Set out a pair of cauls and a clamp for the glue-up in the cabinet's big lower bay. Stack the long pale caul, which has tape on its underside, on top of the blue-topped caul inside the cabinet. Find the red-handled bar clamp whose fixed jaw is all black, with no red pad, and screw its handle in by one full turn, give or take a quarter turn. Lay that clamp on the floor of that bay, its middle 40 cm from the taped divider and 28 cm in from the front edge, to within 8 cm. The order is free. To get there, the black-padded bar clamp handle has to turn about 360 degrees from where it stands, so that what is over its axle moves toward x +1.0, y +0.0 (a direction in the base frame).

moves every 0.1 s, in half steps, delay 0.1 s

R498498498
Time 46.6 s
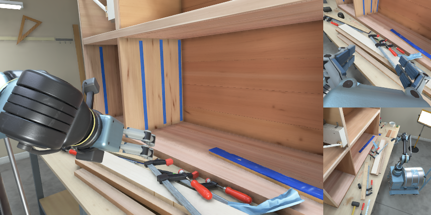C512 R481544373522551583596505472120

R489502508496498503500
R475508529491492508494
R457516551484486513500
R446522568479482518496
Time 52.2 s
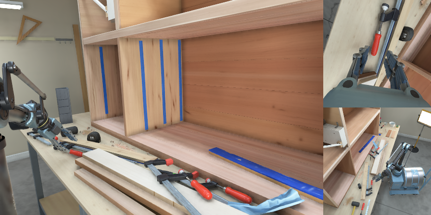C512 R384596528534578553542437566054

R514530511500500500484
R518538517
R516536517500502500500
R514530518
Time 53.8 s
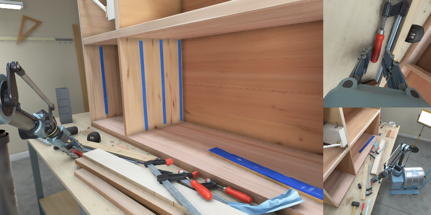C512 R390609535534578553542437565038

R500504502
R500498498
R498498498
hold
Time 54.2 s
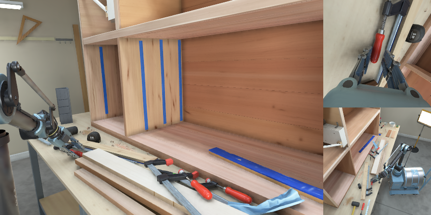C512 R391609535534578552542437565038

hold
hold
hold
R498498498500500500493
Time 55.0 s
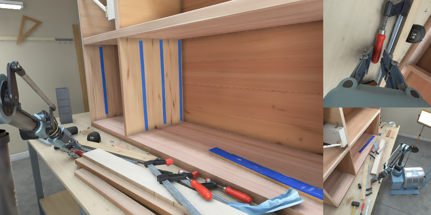C512 R391609536534578552542438566031

hold
hold
hold
R500496500498500500500
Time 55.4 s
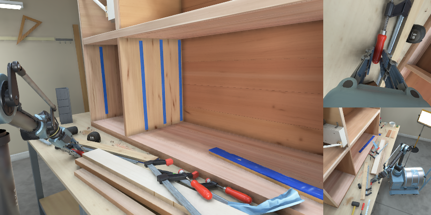C512 R391610536534578553542437565025

R500496502485500509500
R501498504469500520500
R503498507451500532500
R506496509438502538500
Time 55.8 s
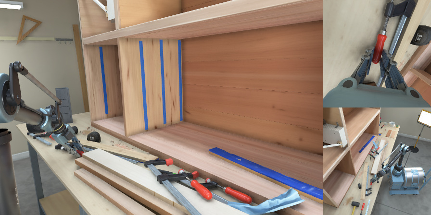C512 R392609537525588539548453575025

R506498511433502542500
R506500511433502544500
R506504511433502544500
R507504513436502539500
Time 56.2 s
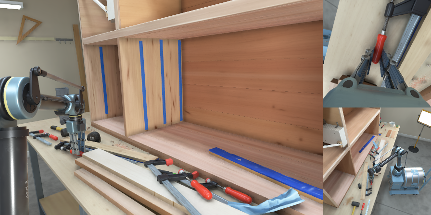C512 R393609539490598485552518583025

R506504511447502533500
R503504507464504523510
R500502502482504512507
hold
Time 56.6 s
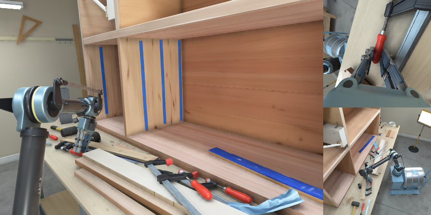C512 R394610541473587459547549573032

hold
R498498498502500500500
R499496496511498492500
R497496493527498481500
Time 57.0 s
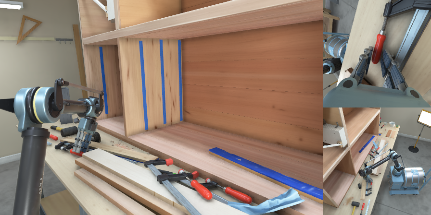C512 R394610541474588461548547574032

R494494489545500469500
R493494487560500462500
R493496485567500456500
R491498485569500456500
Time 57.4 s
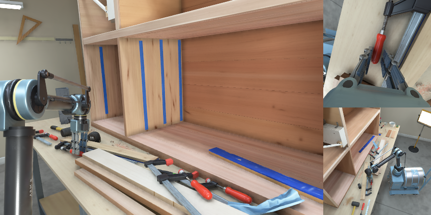C512 R393610539499600498554503584032

R491498487571500456500
R491498487571500456500
R491498487560500462500
R494496489545500471483
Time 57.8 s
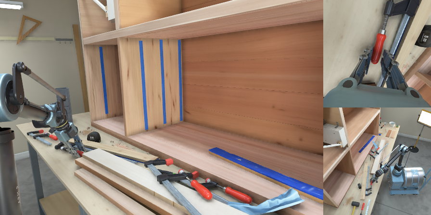C512 R392610537528586543547449572032

R497498494527500483500
R497498496
hold
hold
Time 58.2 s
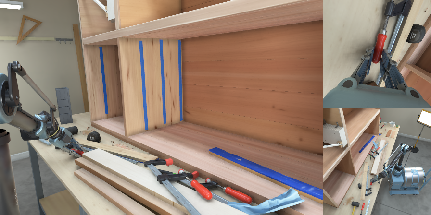C512 R391610536535578553542437565025

R498496500487500509500
R500496502471500520500
R503496506455500529500
R505496507442500538500
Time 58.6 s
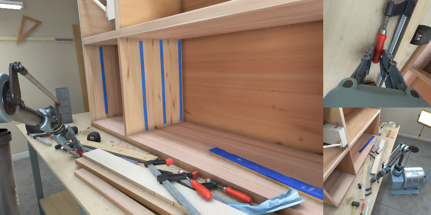C512 R392609537523590536549457576025

R506498511435502541500
R507500513433502544500
R507502513433502542500
R507504513435502541500
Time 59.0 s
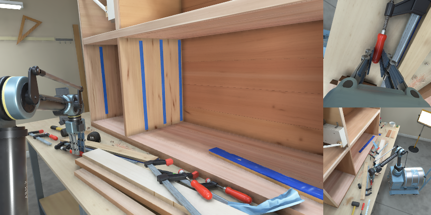C512 R393609539496600494553507584025

R506504511444502535500
R503502507460502526500
R501500504480502514500
hold
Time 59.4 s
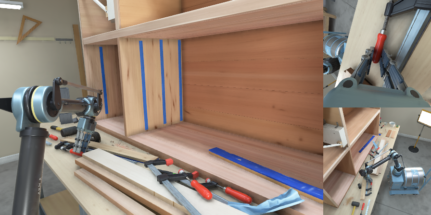C512 R394610541473587460547549574025

hold
R498498498500502500510
R500498498500502500507
hold
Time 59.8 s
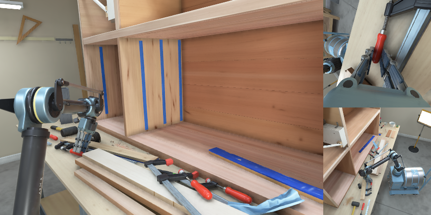C512 R394610541472587459547550573032

R500498498
hold
R497498496507498493500
R497498494521498484500
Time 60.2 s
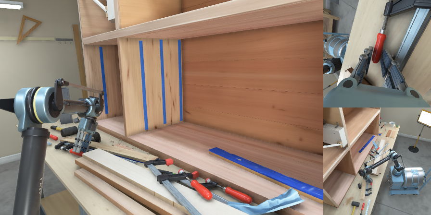C512 R394610541472587459547549573032

R494496491541500472500
R493494487558500462500
R491494485567500458500
R493496485569500456500
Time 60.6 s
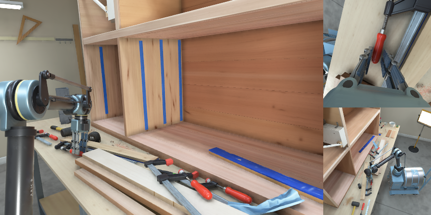C512 R393610539497600495554506584032

R493498485570500454500
R491500485570500454500
R491498487564500461500
R492496489549498470483
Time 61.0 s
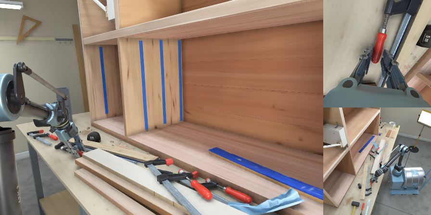C512 R392610537525590537549455575032

R495496493531498482500
hold
hold
hold
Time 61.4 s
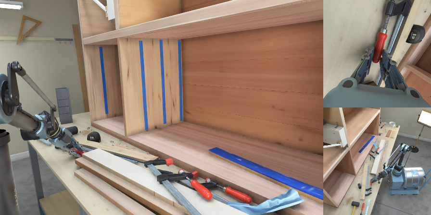C512 R391610536534578553542437566025

R498496498491502506500
R500498502476502515500
R503496506458500526500
R505496507442500536500
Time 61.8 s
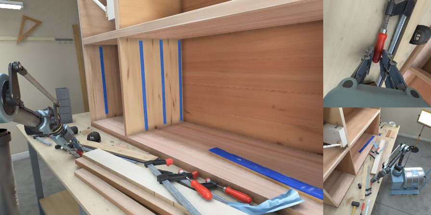C512 R392609537525589539548454575025

R506498511433502542500
R507498513433502544500
R507500513433502544500
R506504511435502541500
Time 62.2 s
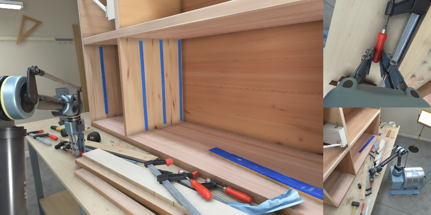C512 R393609539497600497554504584025

R506504511442500536500
R503502507457500529500
R501502504475502517510
R498500502491502506508
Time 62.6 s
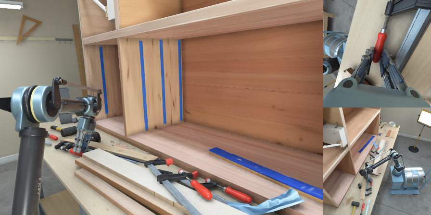C512 R394610541474588460547548574024

hold
hold
R499496496505500495500
R498496492520500486500
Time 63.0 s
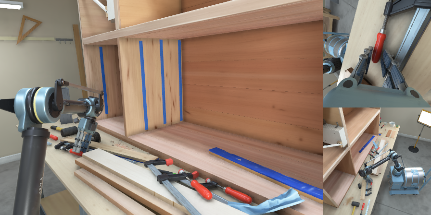C512 R394610541473587459547549573033

R496496491538500474500
R493496487554500465500
R491496487565500459500
R491496485569500456500
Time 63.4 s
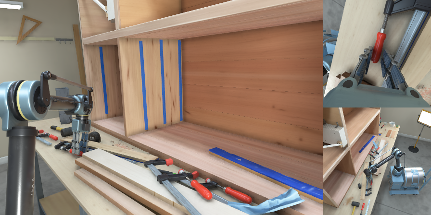C512 R393610539495600493554509583033

R491498485570500454500
R491500485570498454500
R491498487565498459500
R494496489551500470500
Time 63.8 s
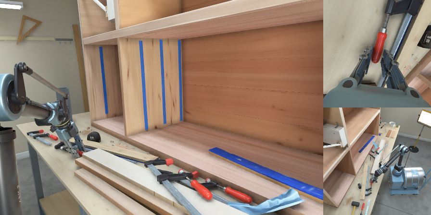C512 R392610537526588540547452574033

R495496493535500479483
hold
hold
hold
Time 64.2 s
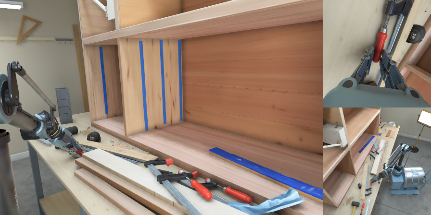C512 R391610536534578553542437566025

R498496500495500505500
R500498502480500514500
R501498504462500526500
R503496507446502535500
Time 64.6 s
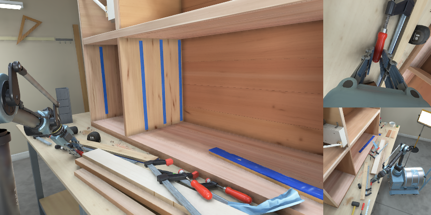C512 R391609537528585544546448572025

R506498509435502541500
R507498513431500544500
R507502513433502542500
R507504513435502541500
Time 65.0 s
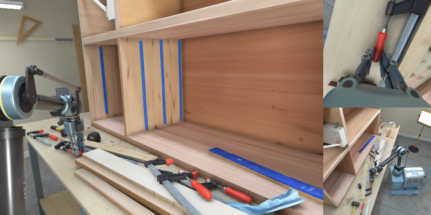C512 R393609539499600499554502584024

R506504511440502538500
R506504509453502530500
R501502506471502520500
hold
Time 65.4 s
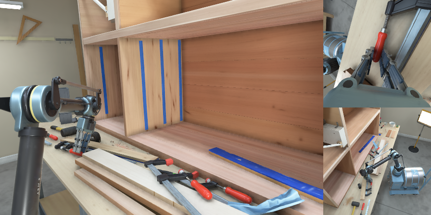C512 R394609541473587459547549574024

hold
R498500498500502500500
hold
hold
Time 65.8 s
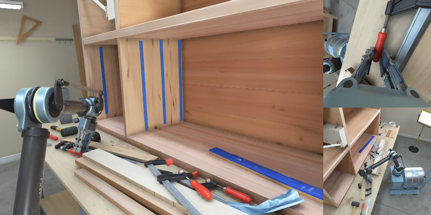C512 R394610541472586458546550573024

R500498498500500500500
hold
hold
hold
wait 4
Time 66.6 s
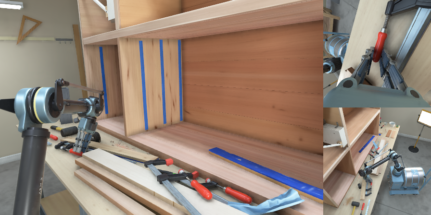C512 R394610541472586458546550573024

hold
R500498498500500500510
R500498498500500500508
hold
hold
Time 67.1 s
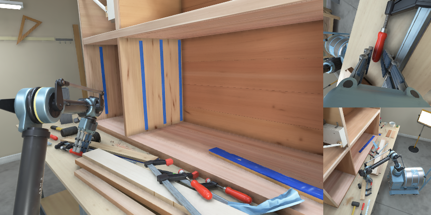C512 R394610541472586458546551573032

R497498496505500495500
R497498494518500486500
R495498493536500475500
R494496489554500465500
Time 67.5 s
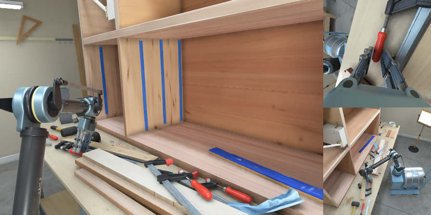C512 R394610541476590463548545575032

R491494485565500459500
R491494485569500456500
R491498487570500454500
R493500487570500454500
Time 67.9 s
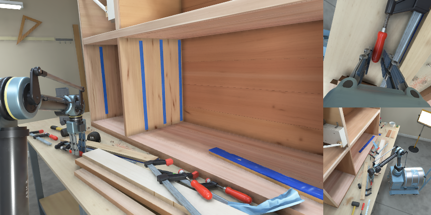C512 R393610539507599510554488583032

R491500487565500459500
R492498489553500467500
R494496491537498479483
R497498496518498490500
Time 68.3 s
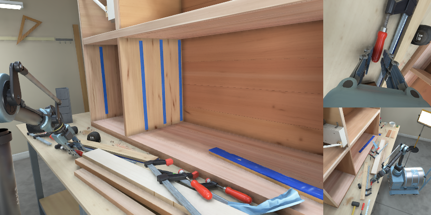C512 R391609537532581549544442568032

R498500498506500497500
hold
R498496500494500503500
R500496502480500512500
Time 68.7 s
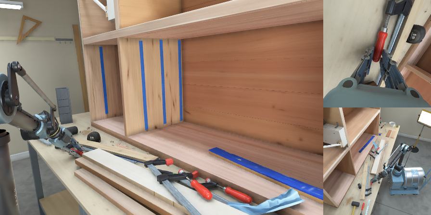C512 R391610536534578552542438566025

R503498504464500523500
R503496507447502533500
R506498509436502539500
R507500513431502542500
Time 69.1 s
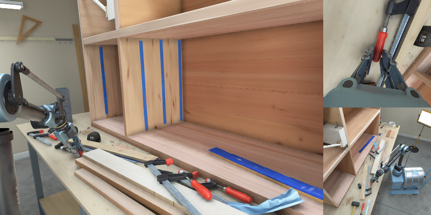C512 R392609537516595525552470580025

R507502513433502542500
R507504513435502541500
R506504511438502538500
R506504509449502530500
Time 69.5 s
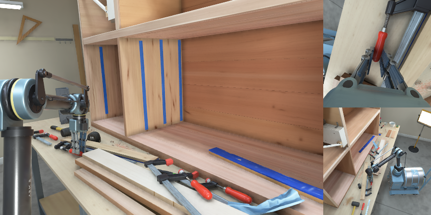C512 R393609540488598482552521582025

R501504506469502520500
R500502502487502509500
R498500500
hold
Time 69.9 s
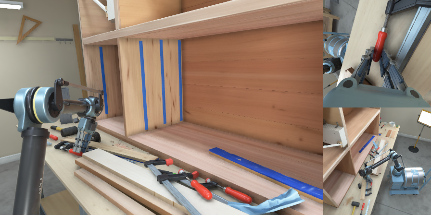C512 R394610541472586458547550573025

hold
R500498498500500500500
hold
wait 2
R500498498500500500510
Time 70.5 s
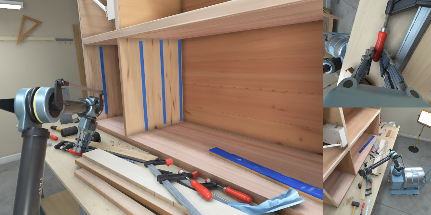C512 R394610541472586458547550573025

R500498498500500500508
hold
hold
R498494500500500500504
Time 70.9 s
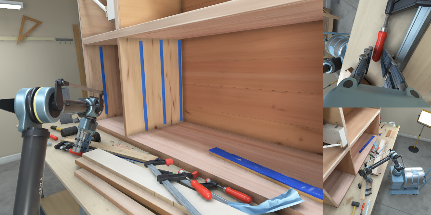C512 R394610541472586458547550573033

R502476508502500500500
R509456515502502500510
R525440522507502503500
R536436526518504509511
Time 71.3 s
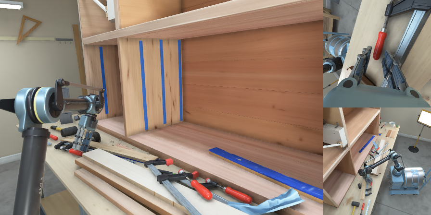C512 R396604544472587459547550573045

R545452524535508514500
R549472519548512515512
R550482517552514516500
R550482517554514516512
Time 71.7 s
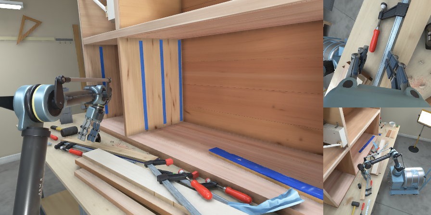C512 R405595549461591485548534581067

R552484516554514516500
R550484515552512516508
R543490514546512516500
R534500510537510511500
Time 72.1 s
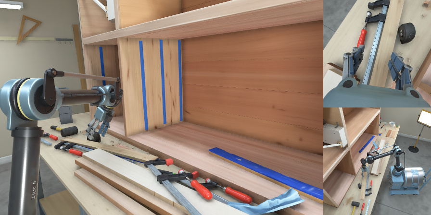C512 R416592553450584522552509585084

R521518504522506506500
R508530500509502502500
R500522500
hold
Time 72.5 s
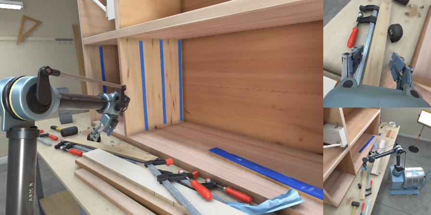C512 R420596554448578534555500583084

hold
R496512501500500500497
R497528505500500500495
R497532505
